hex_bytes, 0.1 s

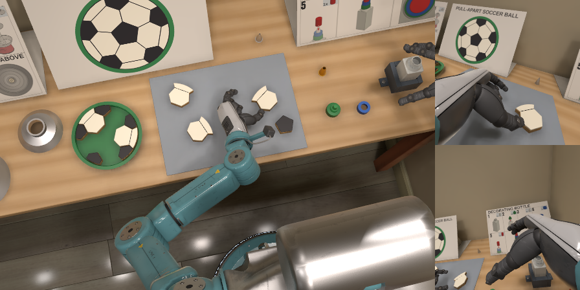R 407 1081 430, -78 59 20, 15 -13 98, 96, tips 15 -12 123, 21 106 124, 4 106 125. L 76 1299 440, 48 65 59, 77 0 -63, 47, tips 15 -5 124, 15 -89 125, 6 -44 74. Base. Camera 1352, 0 97 25, 100 0 0

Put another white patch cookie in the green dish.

80080080080080080000080080080080080080080080080082685A8767E781082283C800800800800800800800800800800800800
